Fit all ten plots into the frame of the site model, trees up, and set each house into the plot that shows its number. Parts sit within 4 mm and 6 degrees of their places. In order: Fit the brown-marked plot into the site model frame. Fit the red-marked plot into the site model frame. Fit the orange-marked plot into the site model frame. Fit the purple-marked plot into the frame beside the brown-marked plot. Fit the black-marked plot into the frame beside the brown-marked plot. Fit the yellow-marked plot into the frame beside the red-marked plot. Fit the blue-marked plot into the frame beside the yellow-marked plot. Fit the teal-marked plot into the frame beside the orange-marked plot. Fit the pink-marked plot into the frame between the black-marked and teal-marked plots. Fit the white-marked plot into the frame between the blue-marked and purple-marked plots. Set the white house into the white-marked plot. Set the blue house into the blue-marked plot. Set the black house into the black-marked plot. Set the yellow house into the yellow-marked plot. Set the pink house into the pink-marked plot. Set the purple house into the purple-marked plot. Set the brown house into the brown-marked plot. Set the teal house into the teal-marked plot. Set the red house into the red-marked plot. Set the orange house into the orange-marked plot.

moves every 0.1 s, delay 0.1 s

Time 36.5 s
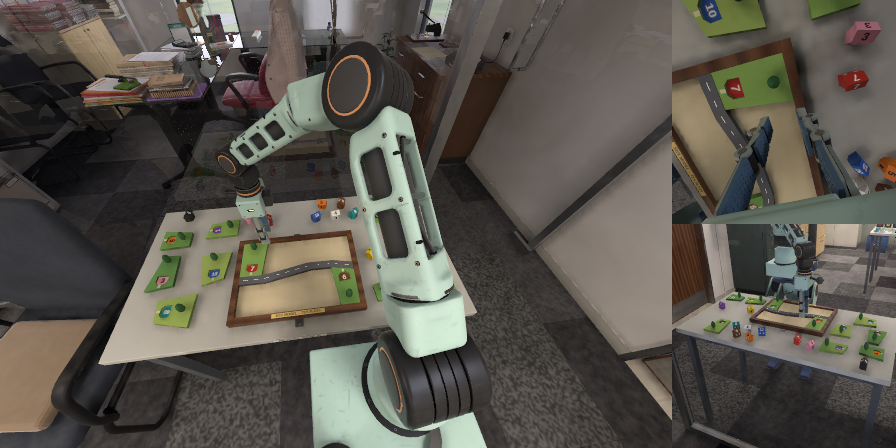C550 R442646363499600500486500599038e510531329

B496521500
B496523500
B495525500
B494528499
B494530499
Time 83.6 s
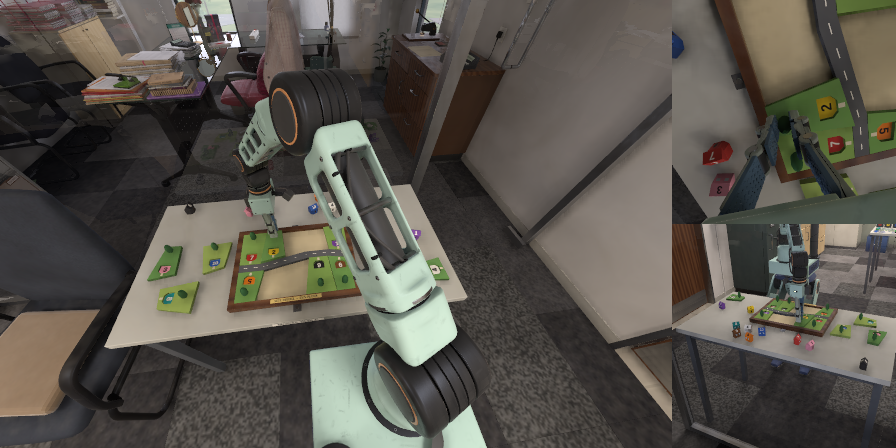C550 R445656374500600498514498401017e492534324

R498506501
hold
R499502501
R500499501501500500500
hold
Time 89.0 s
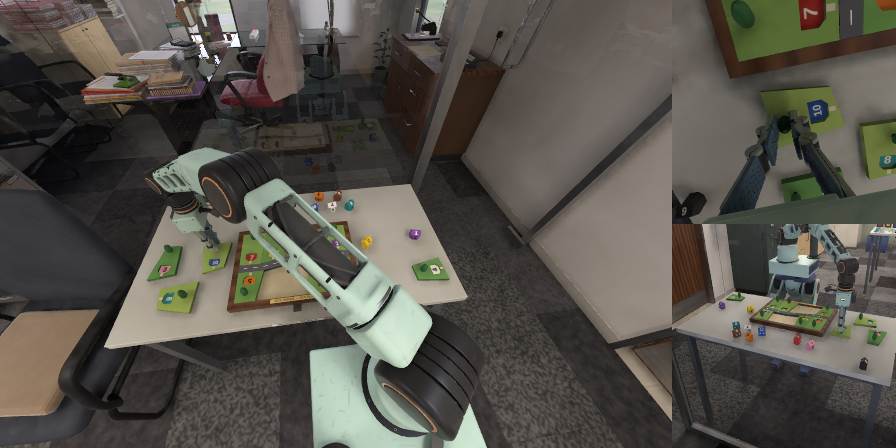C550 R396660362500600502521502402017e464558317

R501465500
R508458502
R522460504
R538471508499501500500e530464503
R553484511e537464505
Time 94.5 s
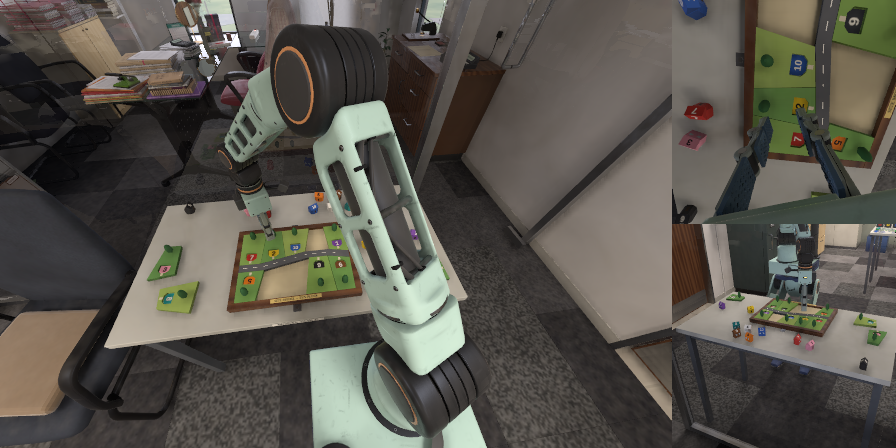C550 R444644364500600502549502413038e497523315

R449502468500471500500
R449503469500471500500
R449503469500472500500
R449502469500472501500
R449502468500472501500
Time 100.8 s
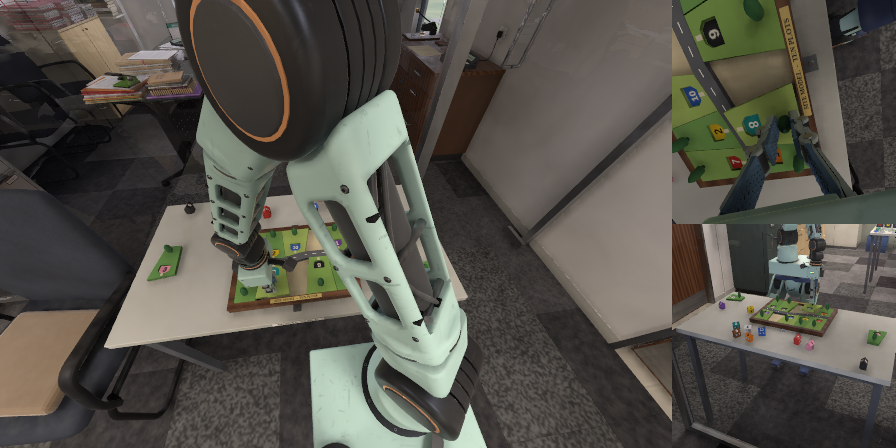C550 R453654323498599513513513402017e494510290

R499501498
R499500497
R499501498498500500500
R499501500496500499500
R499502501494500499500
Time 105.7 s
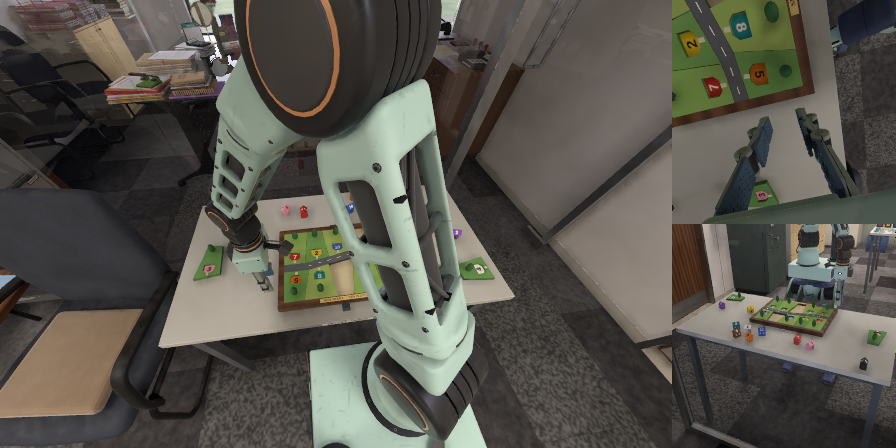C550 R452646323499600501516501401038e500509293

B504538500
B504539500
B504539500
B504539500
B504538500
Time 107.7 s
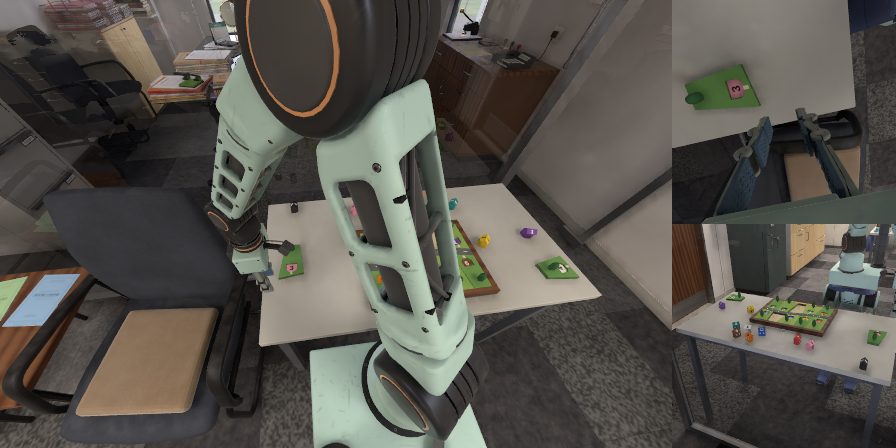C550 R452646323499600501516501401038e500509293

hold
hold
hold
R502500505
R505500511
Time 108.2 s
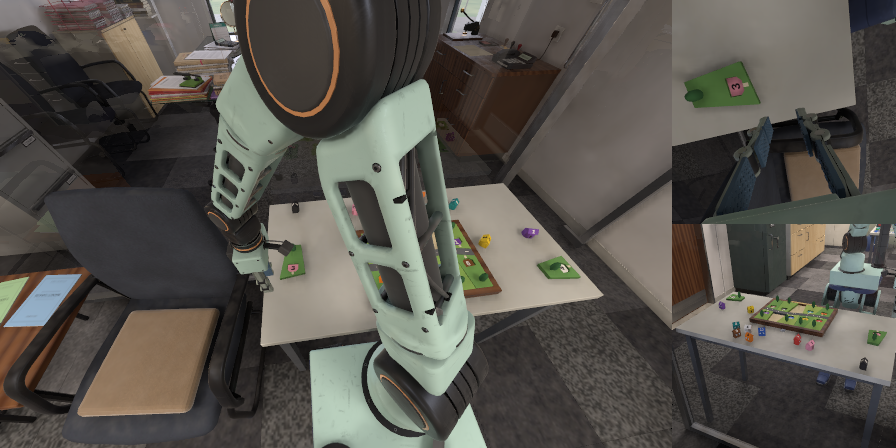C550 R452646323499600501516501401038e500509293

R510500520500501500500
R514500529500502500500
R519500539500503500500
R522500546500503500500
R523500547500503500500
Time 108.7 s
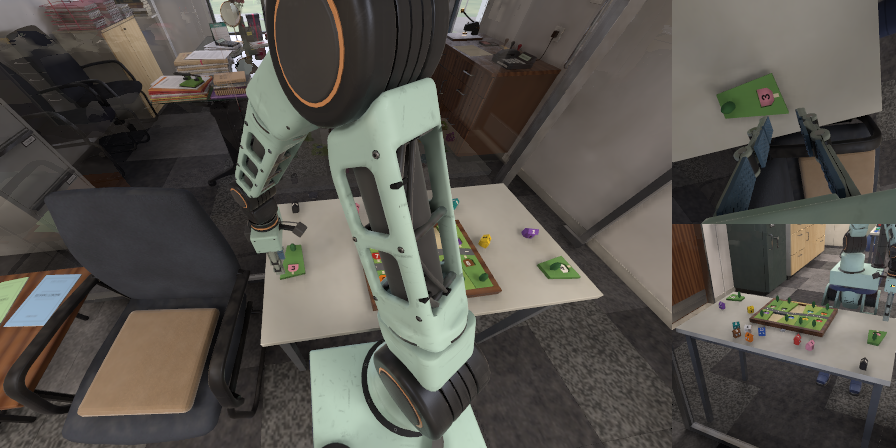C550 R459646339499600501513501401038e503510299

R522500545501503500500
R518500537501502500500
R514500529
R510500519501501500500
R506500512
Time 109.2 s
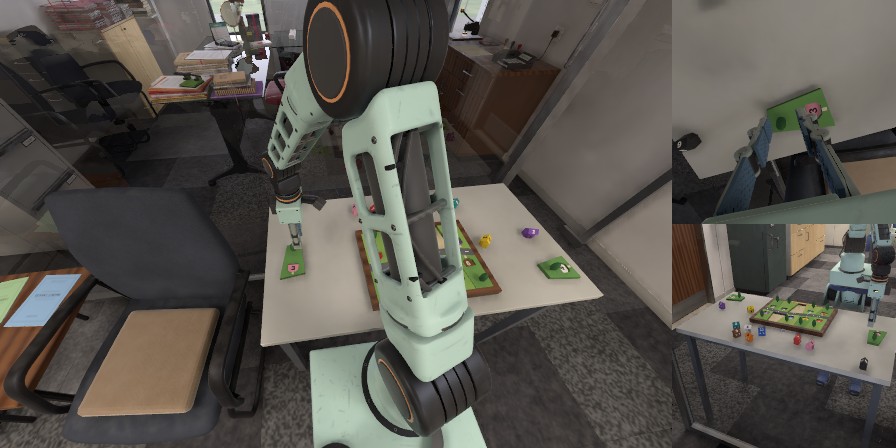C550 R469646360499600501509501400038e507514308

R502500505
hold
hold
hold
R495503499
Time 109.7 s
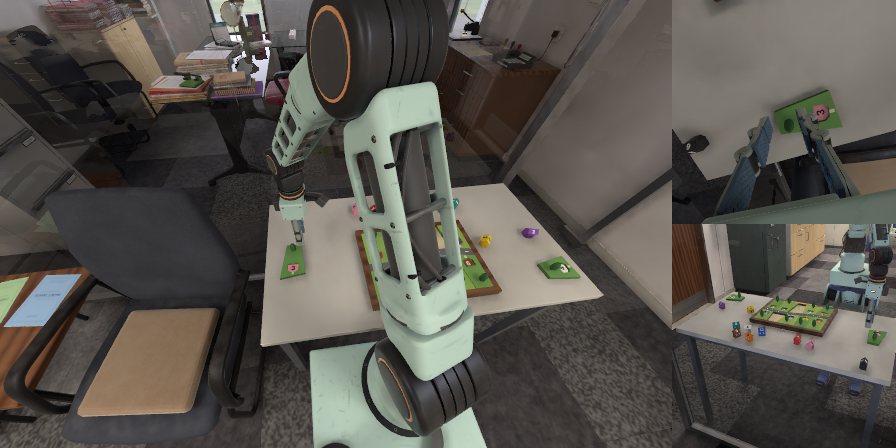C550 R470646362499600502508502400038e507515310

R489508499
R484516499499500499500
R483523499
R488525499e489514513
R496522499e494511511
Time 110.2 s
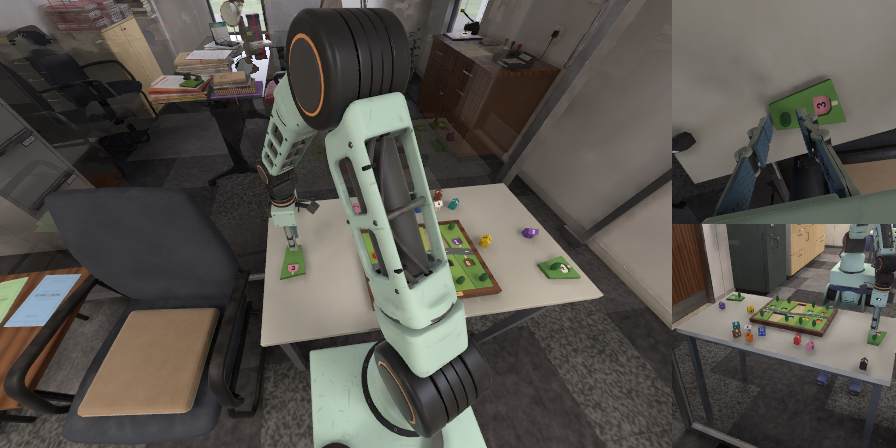C550 R464653362501600501508501400038e502520313

R500515500e496507507
R500509500e498504504
R500504500
R500501500
hold
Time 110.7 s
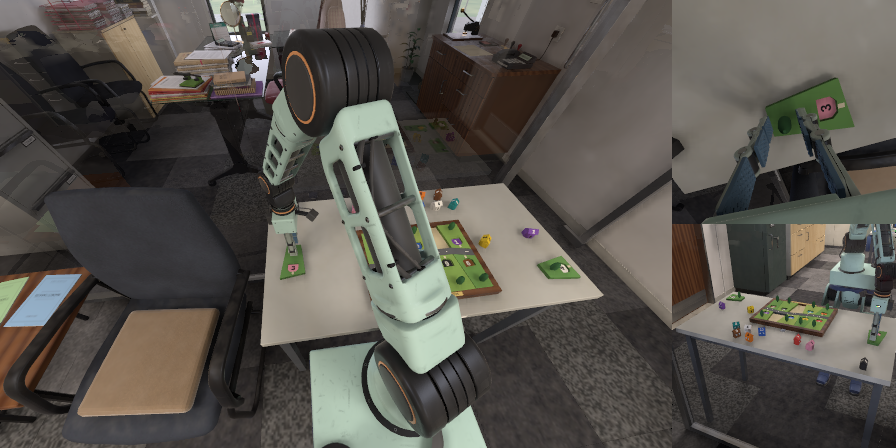C550 R463660361500600501508501400038e499524317

hold
R500500500500500500472
hold
hold
hold
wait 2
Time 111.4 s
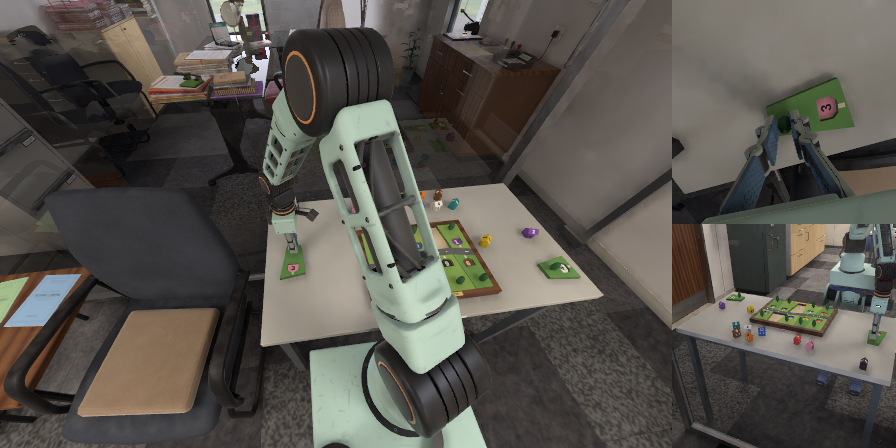C550 R463660361500600501508501400018e499524317

hold
hold
R500497500
R500491500
R500481500
R500469500
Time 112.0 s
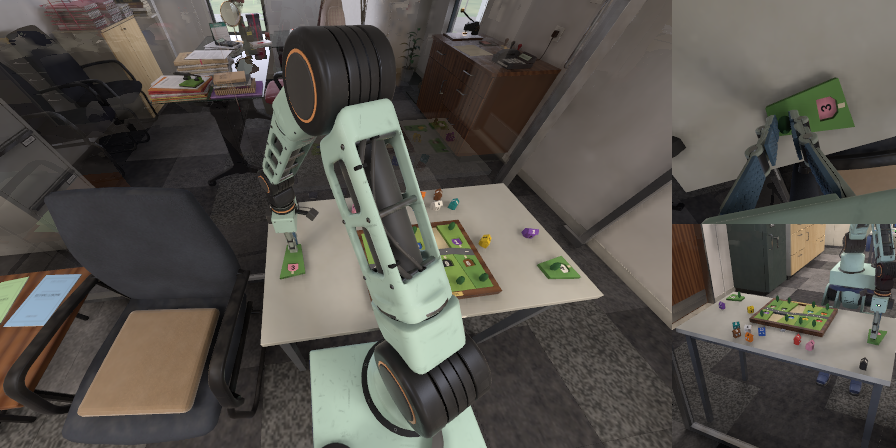C550 R463659361500600501508501400017e500523316

R505462499500496500500
R513461497500490500500
R525469493500481500500
R537480490499470500500
R545490489499463500500
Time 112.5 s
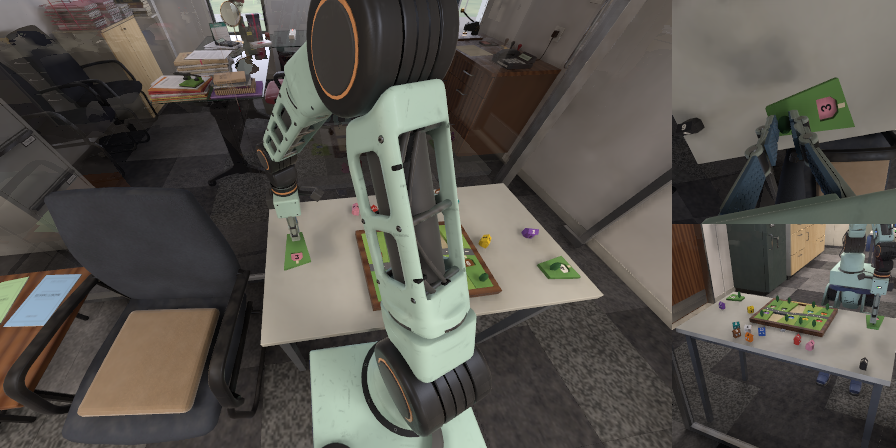C550 R469640360500600502524502403017e509512306

R547497488499461500500
R548500487500461499500
R548500488500460499500
R547499487499461500500
R547500487499461500500
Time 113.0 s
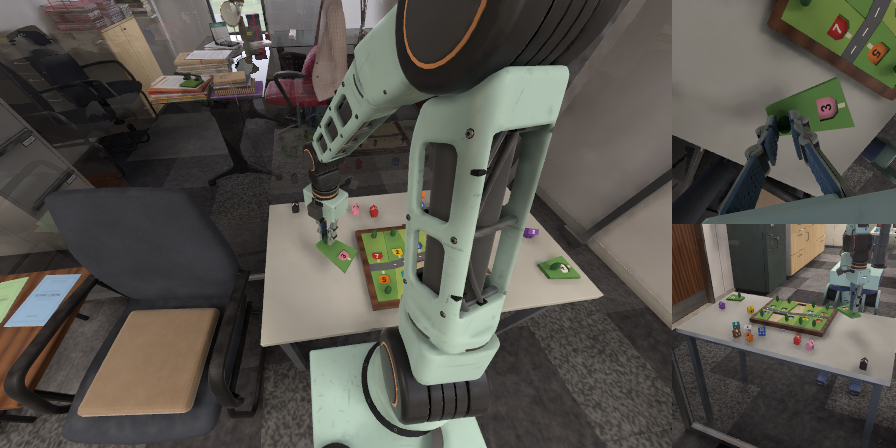C550 R492638354499600502578502438017e525506297

R547500487500460499500
R547500487501460499500
R548500486501460499500
R547500486502460499500
R546500486502460499500
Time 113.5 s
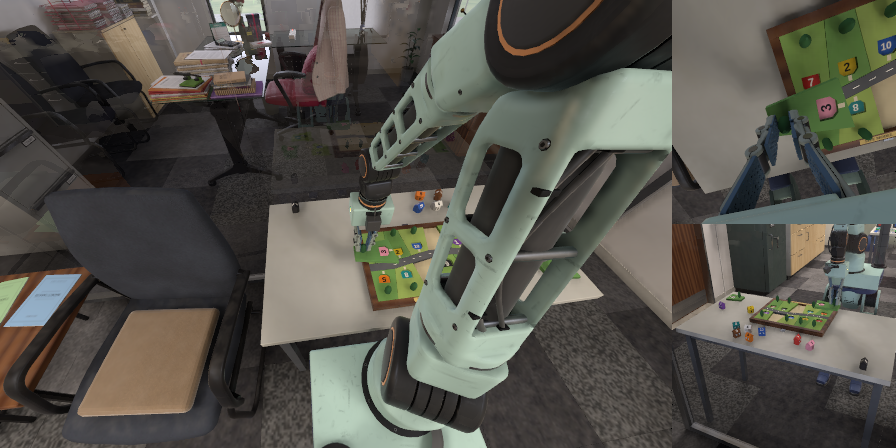C550 R519638347498600502600501508017e534502288

R547499486502460498500
R547499485502460497500
R547499484502460497500
R547500484502460497500
R547500484503460497500
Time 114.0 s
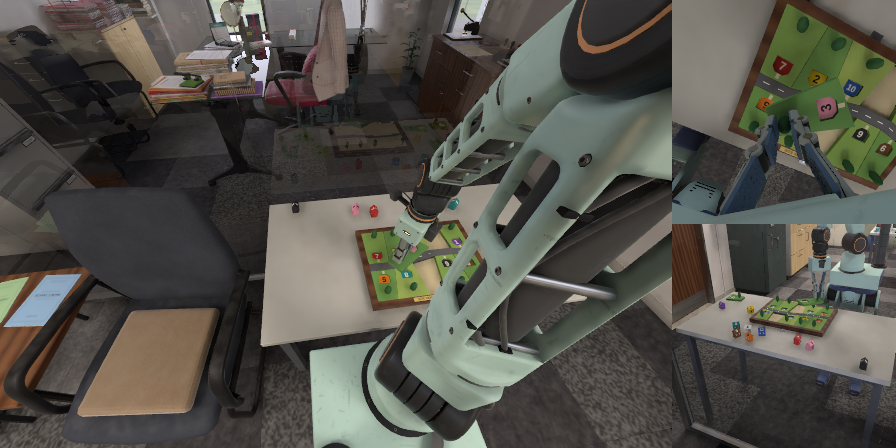C550 R548638338498600506561496579017e539500279

R545502482503461497500
R543506482502463496500e517502495
R535513485502469496500
R523521490502480497500
R512523495501489498500
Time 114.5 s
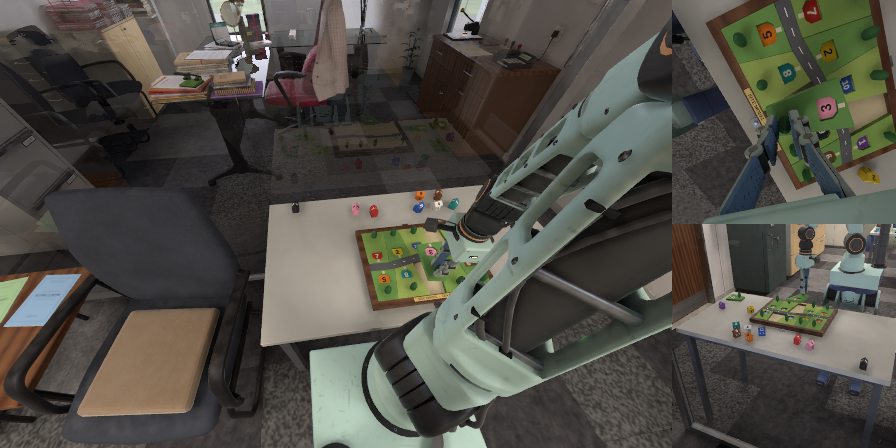C550 R570640330498600509502491600017e548501276

R504517499
R500510500
R499504500501500500500
hold
hold
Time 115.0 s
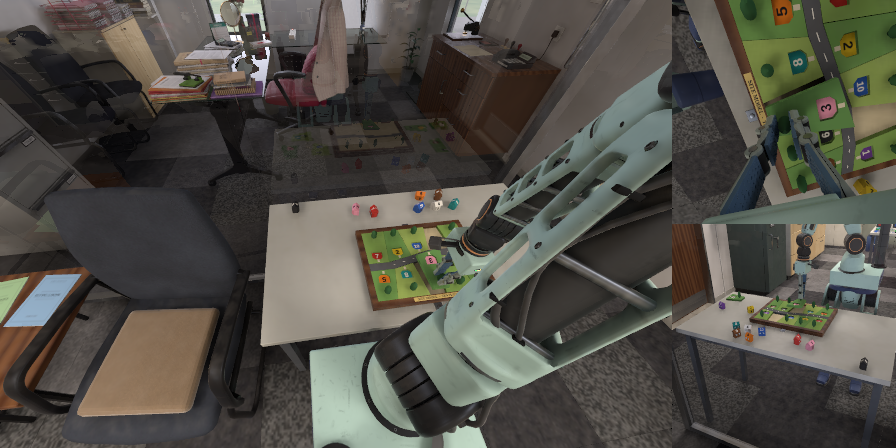C550 R575649328499599510487489599017e556504280

hold
R500506500
R500512499501499500500
R500513499
R500509499
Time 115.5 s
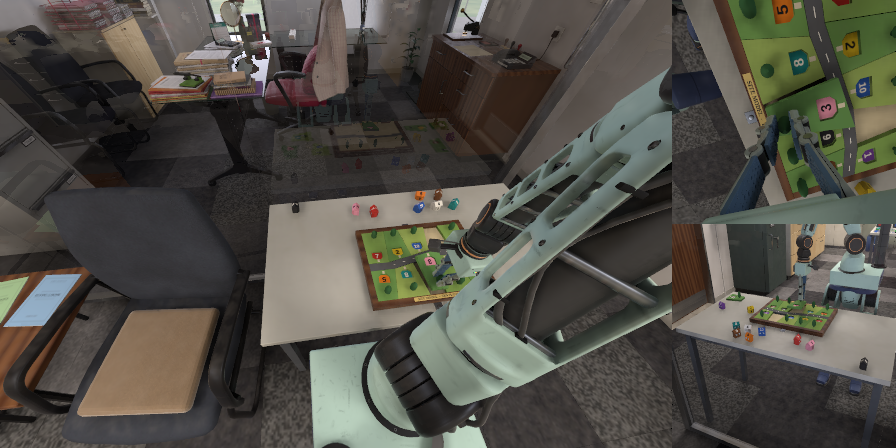C550 R575652328498599511486489598017e558505281

R500506500
R500504499
R501502497
R501501495
R500500497498500500500
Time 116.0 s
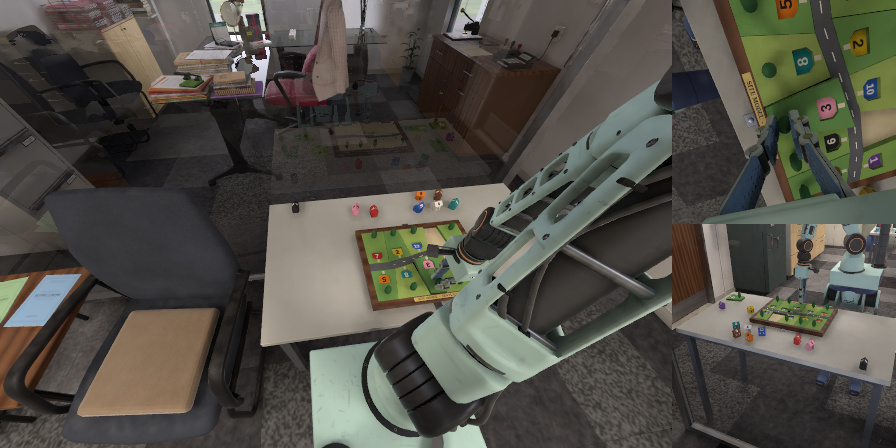C550 R575655327498599512486488598017e561507284

R500500500496500499500
R500501501494500499500
R500501501494501499500
R500502501495501499500
R500504500497500499500
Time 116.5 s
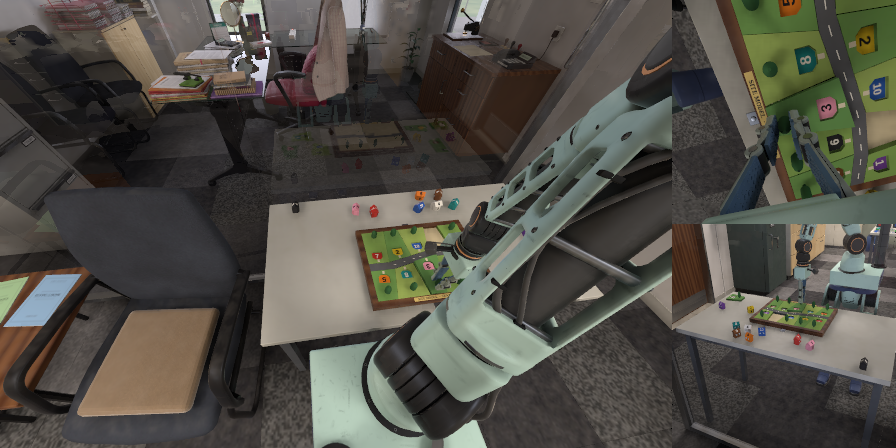C550 R575655327500600504486496599017e559507288

R500505500498500500500
R500504500
hold
hold
hold
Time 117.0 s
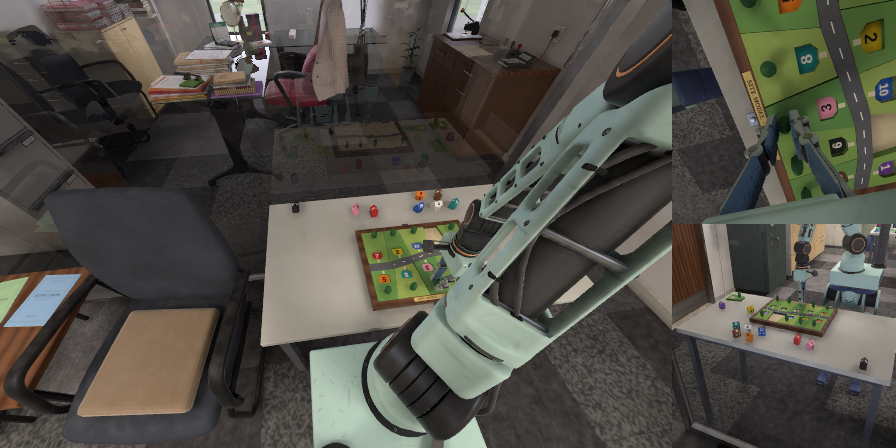C550 R575657328500600501486499599017e560509291

R500500500500500500520
hold
hold
hold
hold
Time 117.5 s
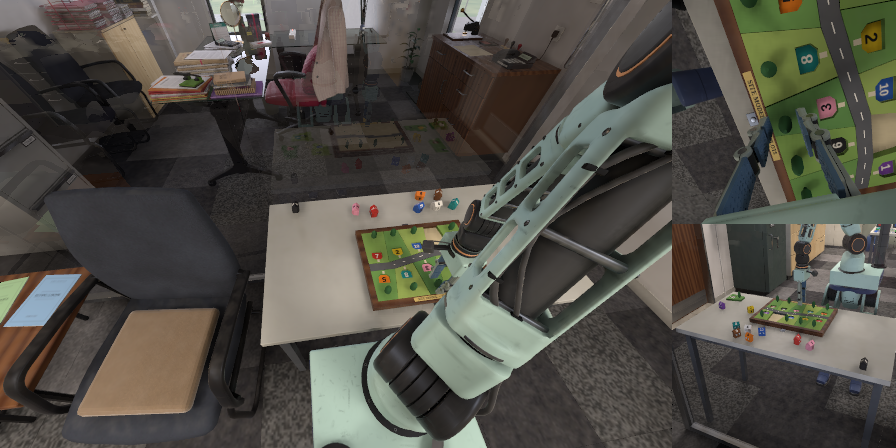C550 R575657328500600501486499599038e560508291

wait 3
R500496500
R500489500
R500480500
R502474500500501500500
R511475503500505501500
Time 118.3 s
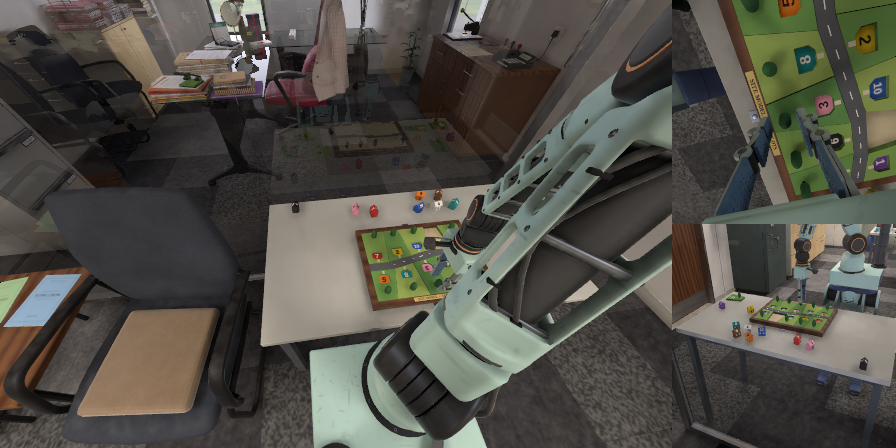C550 R575652328500600501486499599038e557506287

R524481506499510501500
R541489511499517500500
R553496513499524500500
R561501515500527500500
R563503515500527500500
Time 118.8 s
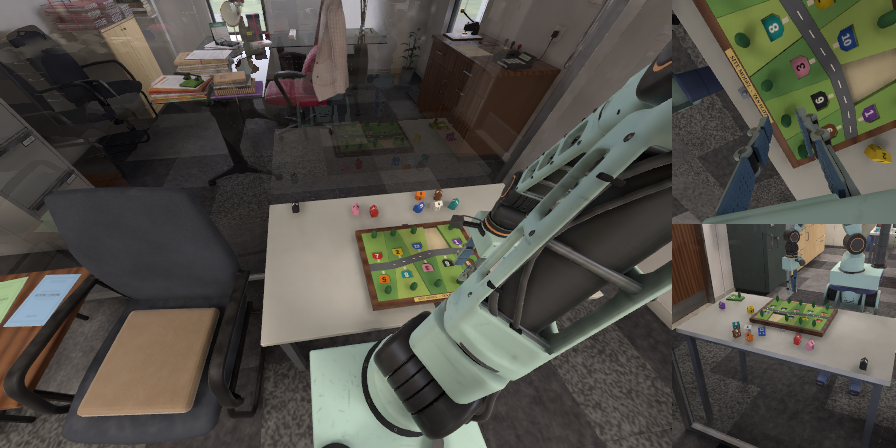C550 R592643332500600500512500599038e559506285

R564502515500527499500
R564502515500528499500
R564502516500528499500
R563503516500527499500
R563503516500527499500
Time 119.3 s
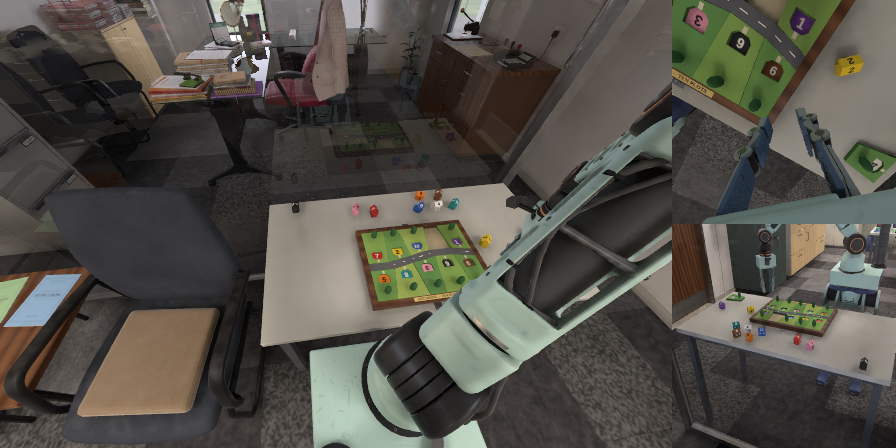C550 R627644340499600500560501580038e577519295

R563502515500527499500
R562502515501527498500
R559502515501525498500
R550502513500521499500
R539502510500517499500
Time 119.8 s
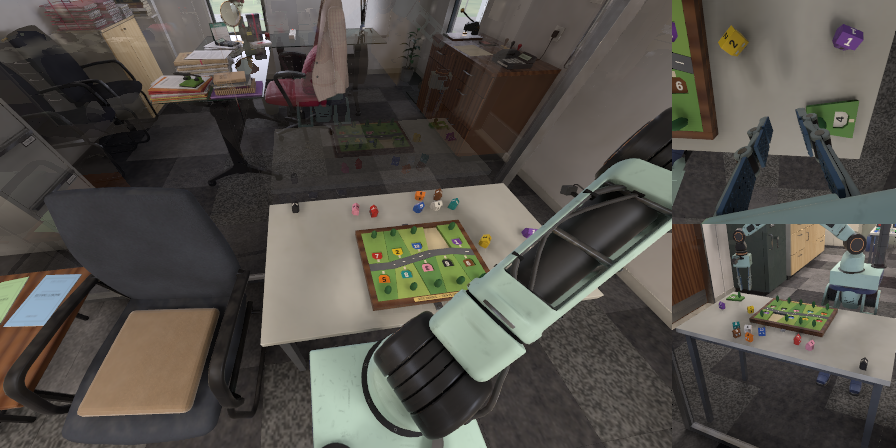C550 R661645349499600500592501540038e594541305

R527501507501512498500
R517500504501507498500
R508499502
hold
hold
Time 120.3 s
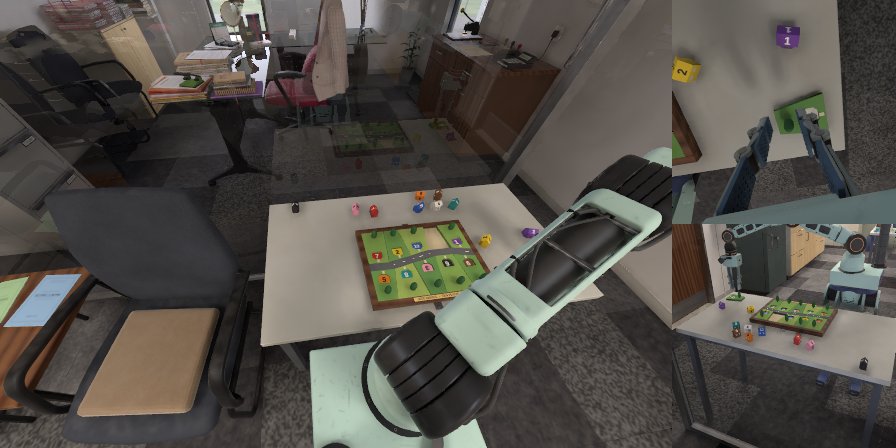C550 R674646352500600501598500521038e600555308

hold
R501503496
R503508490
R504516485
R503523484
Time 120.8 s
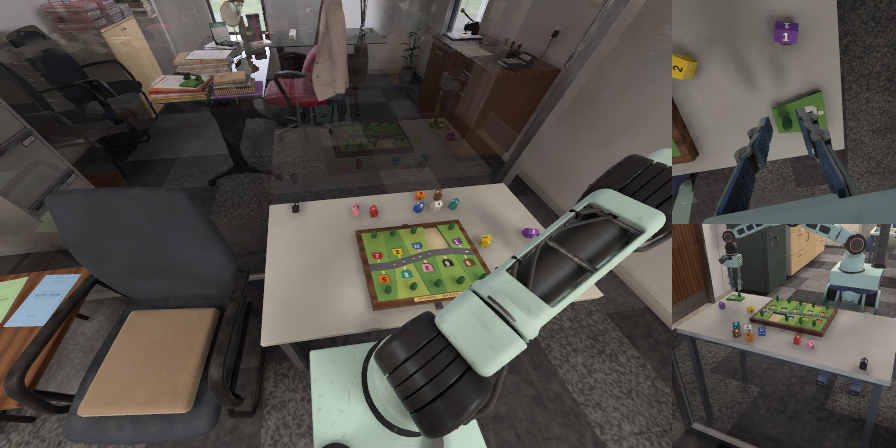C550 R675647350500600501598499521038e601555307

R502524489
R501522495
R500516500
R500510501
hold
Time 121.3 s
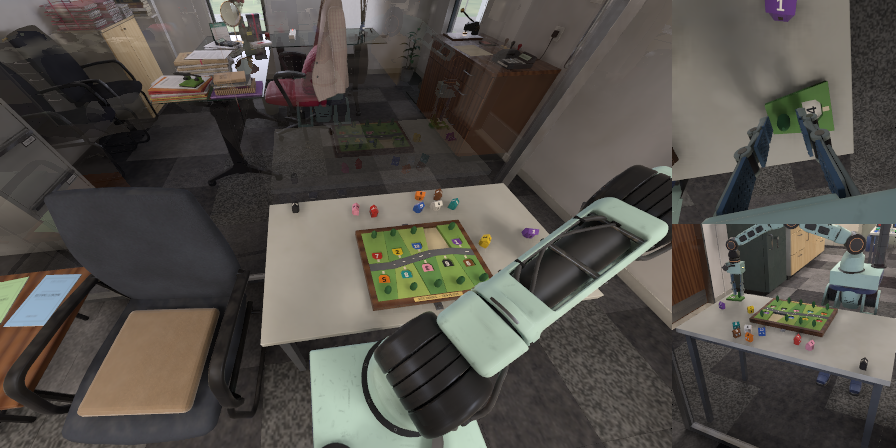C550 R676659345500600501598500521038e603558305

hold
hold
hold
R500500500500500500472
hold
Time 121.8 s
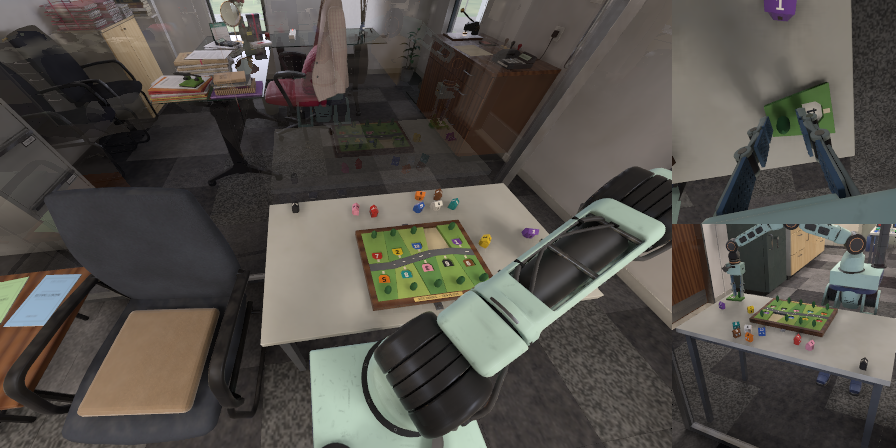C550 R676660345500600501598499521038e603558306

hold
hold
hold
hold
R500499500
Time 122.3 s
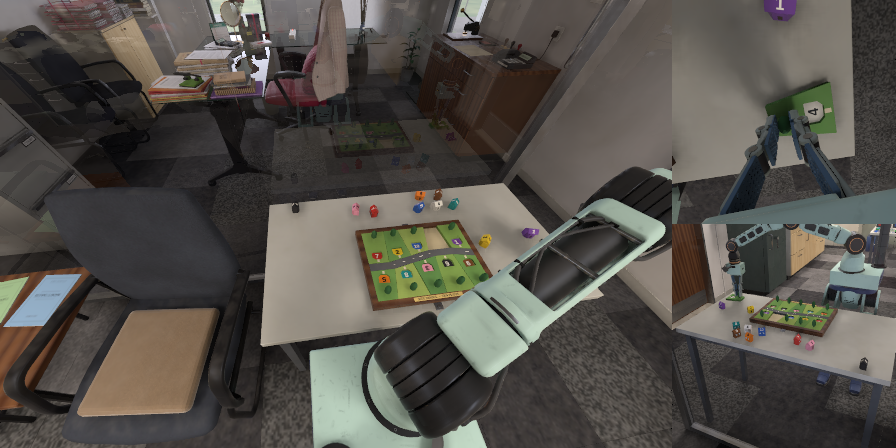C550 R676660345500600501598499521017e603558306

R500493500
R500485500
R500471500
R497461501500501500500
R487458506500507500500
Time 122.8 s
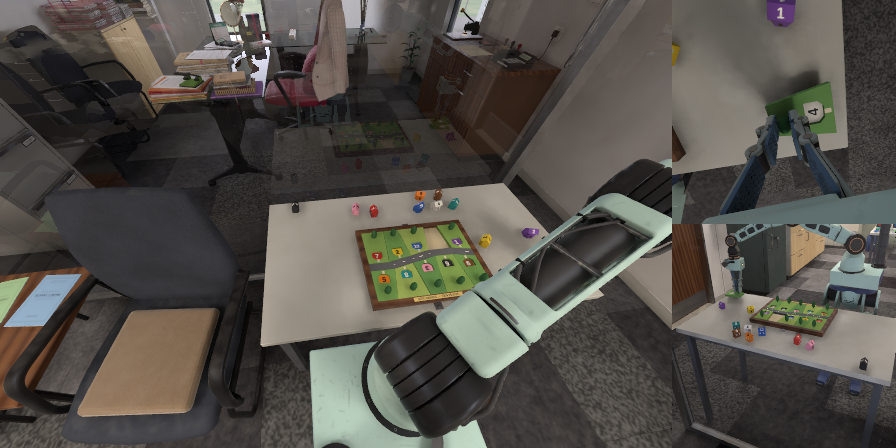C550 R675651345501600501598499521017e602555305

R473464511499515501500
R459477517499522501500
R448490522500528501500
R442497524500531500500
R441499524499532500500
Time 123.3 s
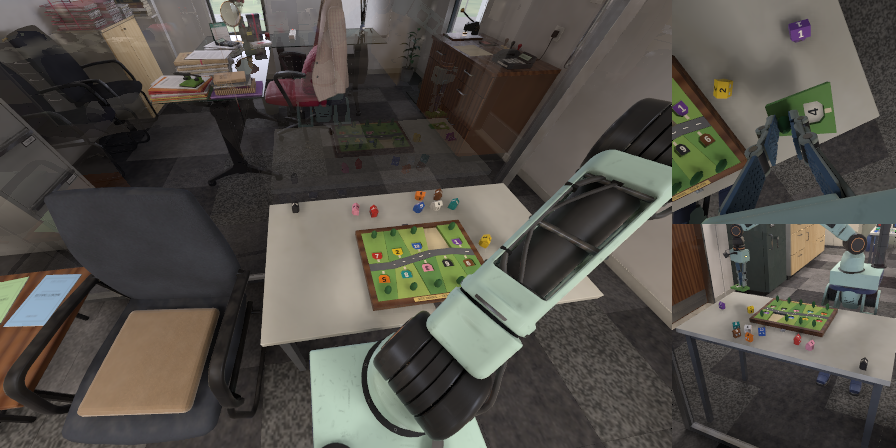C550 R655638354500600501598500483017e588537308

R442500524499532501500
R442500524498532501500
R441500524497532500500
R442500523496531499500
R441500524496532498500
